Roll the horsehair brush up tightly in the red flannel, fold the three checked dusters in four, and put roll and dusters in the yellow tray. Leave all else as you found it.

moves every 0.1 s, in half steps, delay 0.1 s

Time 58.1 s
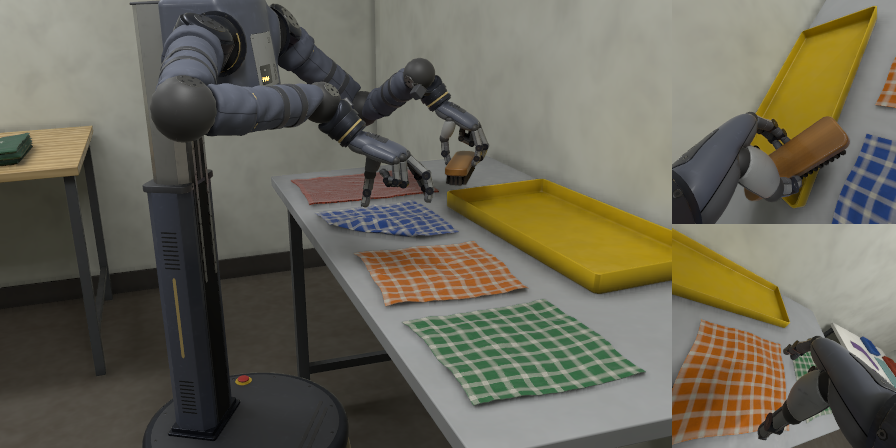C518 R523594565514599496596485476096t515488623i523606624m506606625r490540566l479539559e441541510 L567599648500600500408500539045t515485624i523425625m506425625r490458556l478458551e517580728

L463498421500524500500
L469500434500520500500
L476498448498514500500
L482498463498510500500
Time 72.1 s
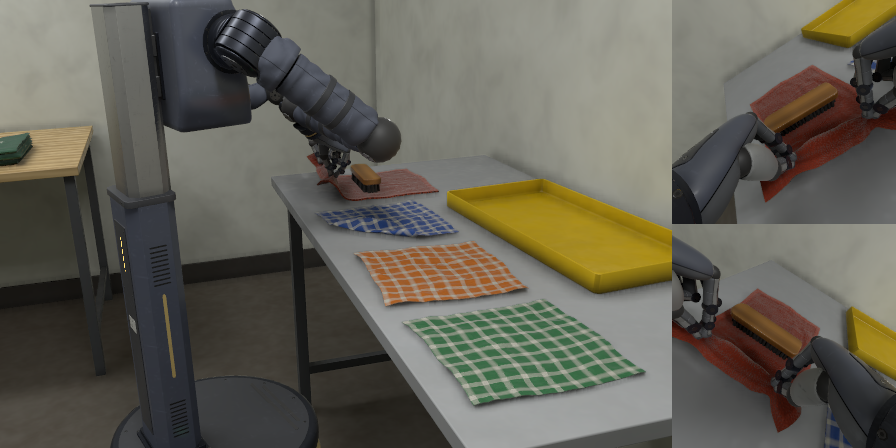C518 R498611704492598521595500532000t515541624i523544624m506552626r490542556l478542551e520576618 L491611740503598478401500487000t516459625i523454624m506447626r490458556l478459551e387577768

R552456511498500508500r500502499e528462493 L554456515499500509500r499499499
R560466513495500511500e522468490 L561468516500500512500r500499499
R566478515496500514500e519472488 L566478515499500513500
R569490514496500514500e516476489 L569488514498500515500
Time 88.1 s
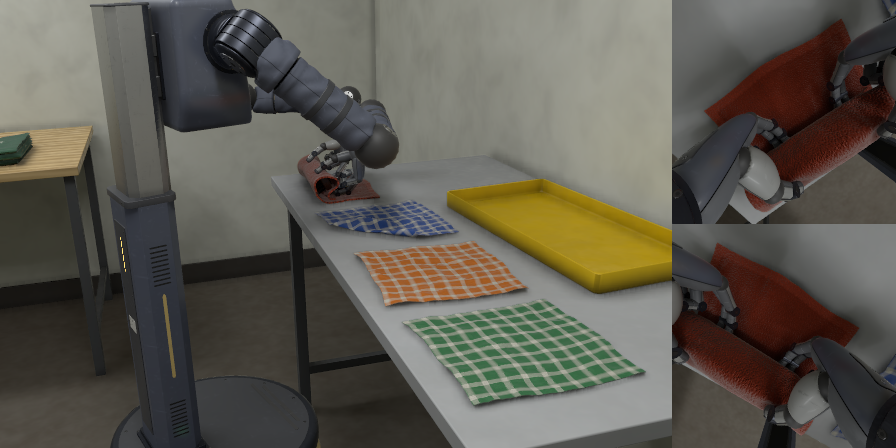C518 R491622704412546506547586519052t516507624i524575625m507574625r490543556l478542551e517581616 L485622736420546463450414501052t515492624i524424625m506426625r490457556l478458551e432573763

hold
hold
hold
hold
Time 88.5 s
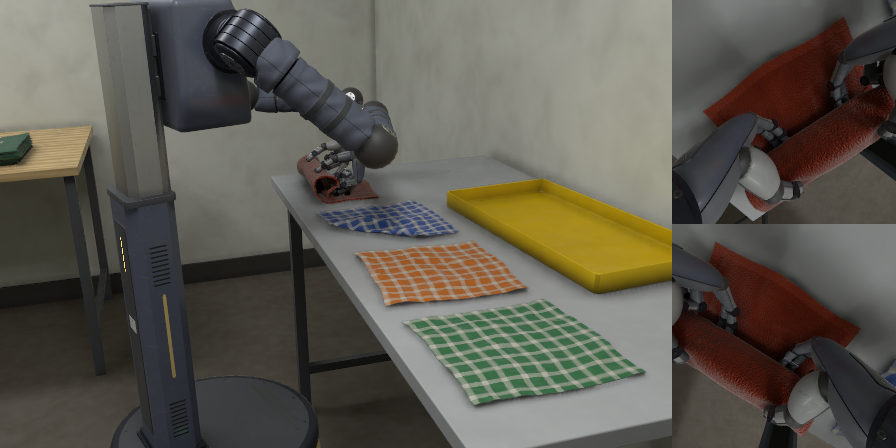C518 R490622704412547506547586519052t516507624i524575625m507574625r490543556l478542551e517581616 L484622736420547463449414501052t515492624i524424625m506426625r490457556l478458551e432573763

R497504498500500496500 L496500500502500485500
R494506499502500489500 L493498500506500471500t501480498i499508499m500508498r500501502l500501501
R494506499503500488500t500526497 L491496499506500464500t500490500i499499500m500498500r501503504l501501503
R495506497502500489500 L494494499506498464500t500497500i500493500m500491500r500502508l500501505
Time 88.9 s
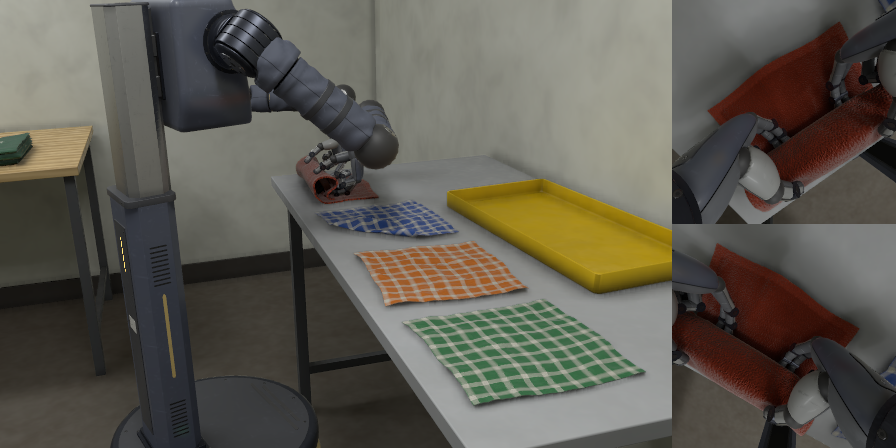C518 R490623704416554506554582520052t516507624i524575625m506573625r490543556l478542551e517581615 L483622736431564465433426498054t516491624i524421626m506423626r490459559l478459553e423573766

R497506498 L497496498505500477500t499499500i500493500m500491499r500501505l501501505
Li500494500m500492499r500500503l500501503
Lm500497500r500500502l500500502
Li500499500r500500502l500500502
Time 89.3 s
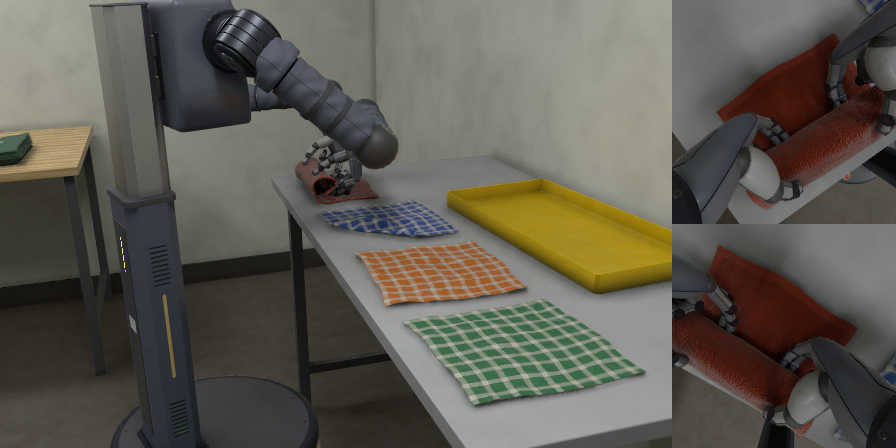C518 R490623704417555507555581520052t517507624i524575625m506573625r490543556l478542551e517581615 L483622736436569466428431497062t515491624i524414626m507415625r490460564l478460557e418574768

R498504499500500500500 Li500501500m500501500r500500502
R498502499500500496500t500526497e505494496 Lt500497500i500499500r500500502l501501502
R497496498504500479500t499520498i499494499m500495498r500499502l500499501 Lt501491500i500502500m500504500r500500499l501501500
R497490498507500466500t499509500i500503500m500505500r500499504l501497504 L502500501t501486499i499505500m500506499r500500497l501500498
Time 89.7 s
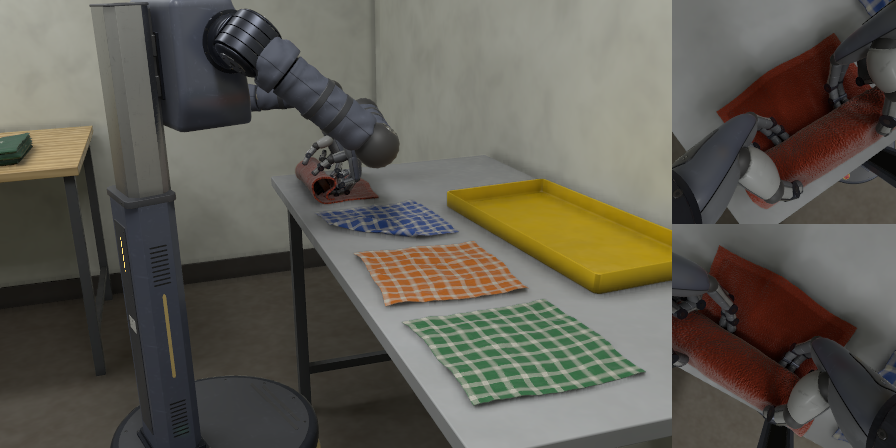C518 R489623704421561507561577521052t517507624i524575625m506574625r490543556l478542551e518579614 L483622736435569466428431497059t515490624i524415626m507416625r490460565l479461559e418574768

R506490501507500474500t498503500i500509500m500510500r500498509l500499506 L511500502500500496500t501486499i499506500m500507499
R518494504504498486500t498501500i500508500m500510500r500499505l501499507 L521498504501500491500t500490499r500500497l501500497
R527498505502500492500t498500500i500505500m500508500 L527500505502500492500t500493499m500504499r500500497l500500498
R532502505501500494500i500502500m500503500r500500502l501499503 L532500505501500494500t500495500i500502500m500503500l500500498
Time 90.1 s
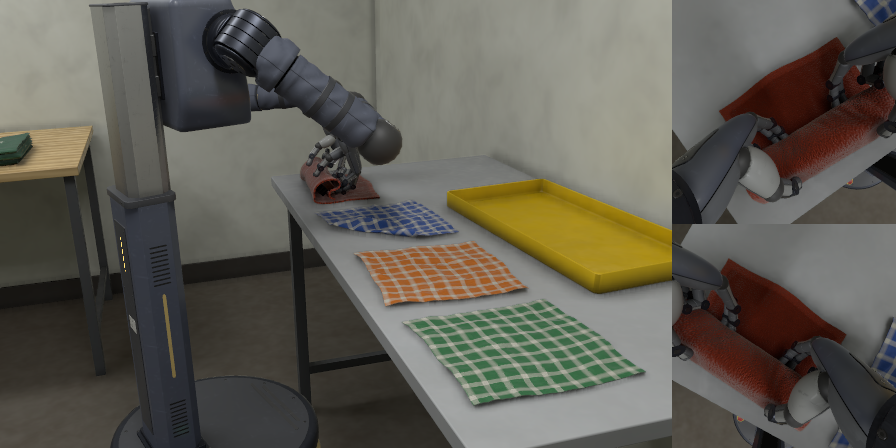C518 R493622705430571509571567523061t515509624i524585625m506585625r490541563l479540558e520578614 L487622736439572467425434496054t515487624i523417626m507418625r490460561l479461555e420573768

R534502507m500499500 L534500507t500496500m500502500r500499498l500499498
R534500507i500499500r500500502 L531500507t500496500l500499499
R527498505t499503500m500499500r500499502 L527500505t500497500i500501500m500501500r500499501l500500501
R521494504t500509500i500496500m500497500r500499500l500500499 L523494505l500500502
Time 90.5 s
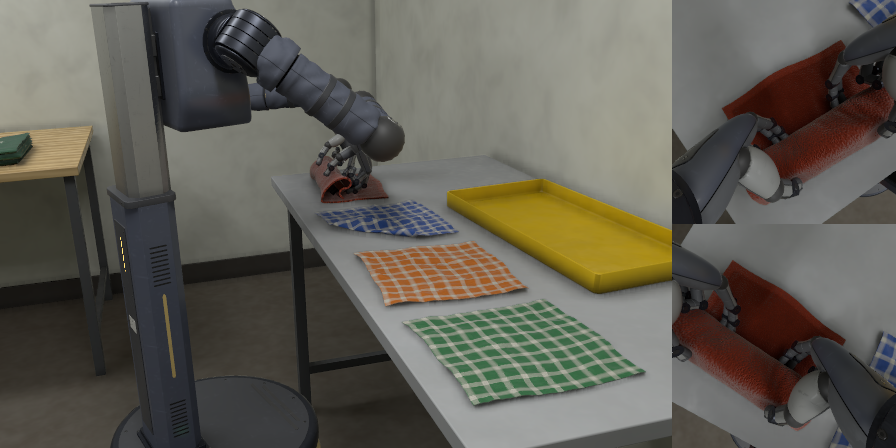C518 R500622706431572509572566524062t515508624i524585625m506584625r490540565l479539559e521576615 L494622738439572467424435496055t515488624i523417626m507418625r490459560l479460554e425573766

R513482501t501514499i499494500m500494499r500500497l501500497 L512482503t500497500r500500502l500501502
R506474501t501513499i499494500 L506474501t500498500i500500499r500500502l501500502
R502480501t500509499r500500497l501501497 L500480500r500500502
Rt500506500i500495500r500500497l501500497 Lm500501500l500500502
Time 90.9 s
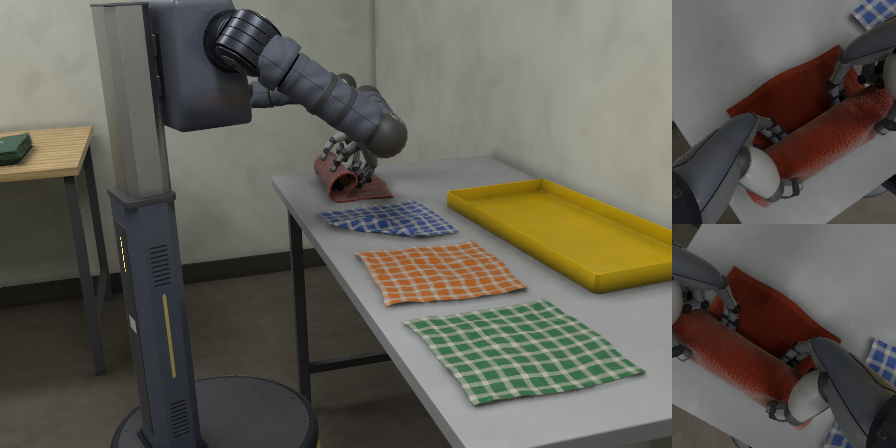C518 R502618706431572509572565524054t515514624i523583626m507582625r490540562l479539556e522575615 L496618738440572467424435496056t515488625i523416625m507418626r490459563l479460557e427571766

Rt500504500i500496500m500497500l500500498 Lr500500501
Rt500503500m500498500r500501498l500501498 Lr500501501
Rt500502500i500497500m500499500r500501500l500501500
Rt501506499i500496499m500497499r500501501l500500501 L500500500t500495499i500503500m500503499
Rt501514498i500492499m500493499r500501501l500500501 Lt500488499i500506500m500506499r500500499l501500499
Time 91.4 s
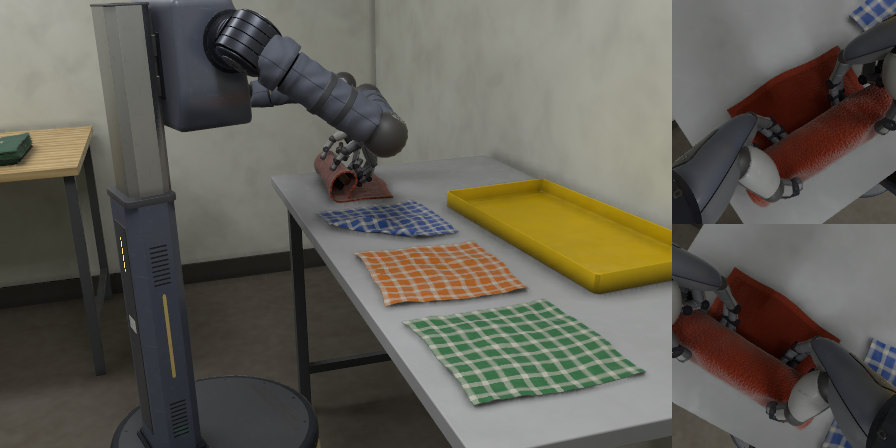C518 R502618706431572509572565524055t515512625i524583626m507582625r490541560l479540554e522575615 L495618738440572467424435496056t515488625i523416625m507418626r490460564l478460558e427571766

Rt501522496i499488499m499490498r500501499l500501499 Lt501480497i500510500m499510498r500500497l501499498
Rt501523496i499487499m499489498r500500497l500501498 Lt501477496i499512499m499511497
Rr500500497 Lm499512497r500500497l500500498
Rl500501498 Lt501477496r500500497l500500498
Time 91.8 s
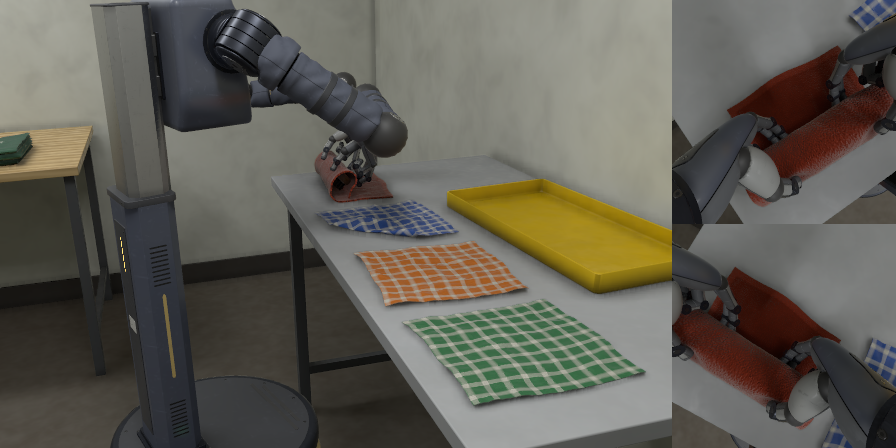C518 R502618707431572509572565524053t515514624i524582625m506581625r490541558l478541553e522575615 L496618738440572467424435496053t515486624i523417625m506419625r490460561l479460555e427571766

R494500499500500504500m500489498r499501498l500501498 L496500500500500504500l500500498
R483504497496500514500t502523496 L485504498498500515500r500499497l500499498
R475510494495500523500 L475510494495500523500i499512499l500499498
R471514494496500530500r500501499 L471514494494500529500l500499498
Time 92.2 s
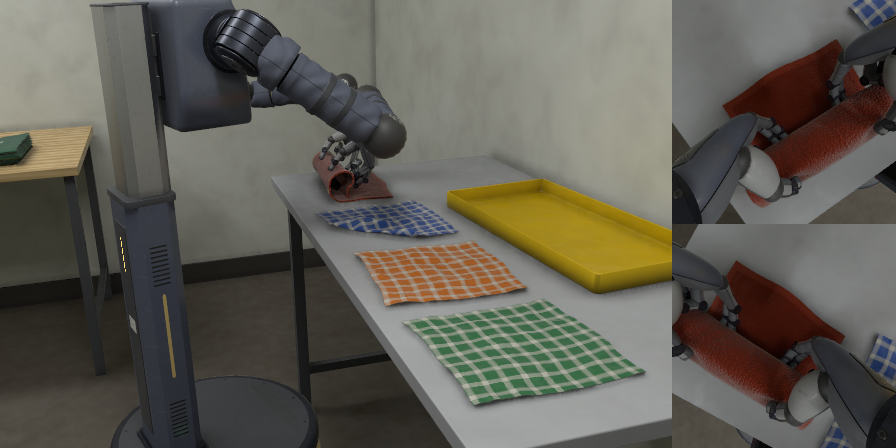C518 R498619706425565508565572522053t515514624i524582625m507581625r490542557l478542551e521576615 L492619737433565465431428497053t515486624i523417625m506419625r491459558l478459553e429572765

R471516494495500532500 L473516495496500530500r499499498l500499498
R477520495494500529500 L479518496497500528500
R486520496496500521500 L485520498495500523500r499499499
R492512498500500512500i499487499 Lr500498499
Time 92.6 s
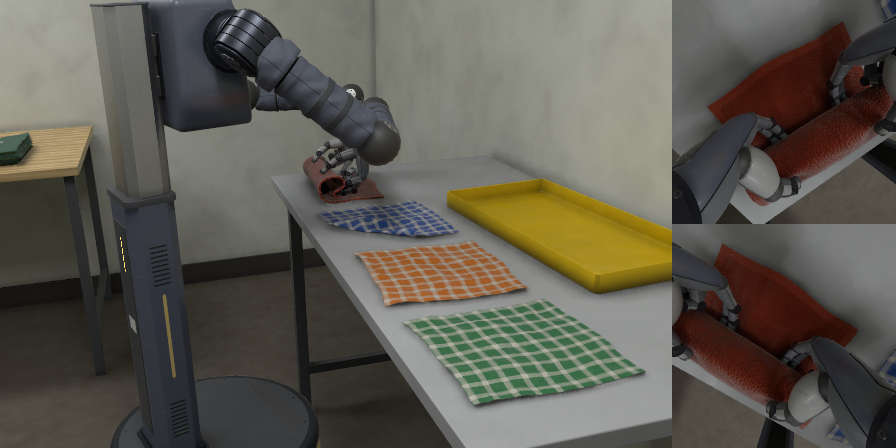C518 R494622705413548506549585520052t515513624i524581625m507579625r490543556l478542551e518579616 L487622737421548463448415501052t514487624i523419625m506420625r490458556l478458551e433572762

Rt501524496m499490498 L494508499m500511498
Rm499490498 L494508499501500503500
R496508500t501525496
hold
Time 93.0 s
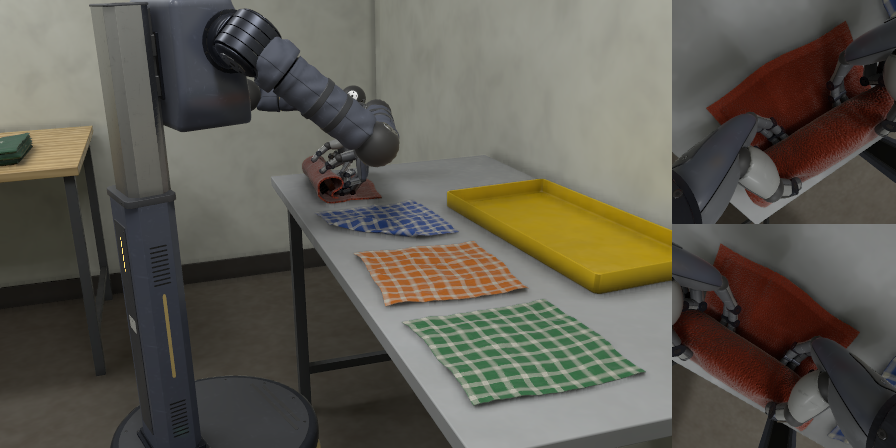C518 R493622705413548506548585520052t515512625i524580625m507578625r490543556l478542551e518580616 L487622736421549463448415500052t514487624i523419625m506421625r490457555l478458551e434572762

L498506499501500491500t502477496i500509499m500509498r500500501
R497506498497498501500 L500502500505500468500t501489499i500502500m500502499r500501502l501502502
R496506500498498499500 L504496500509500451500t501503500i500494500m500492500r500501505l501502506
R496506500498500499500t501527495i499489498 L506492501511500444500t501510500i500490500m500489500r500502506l501502507
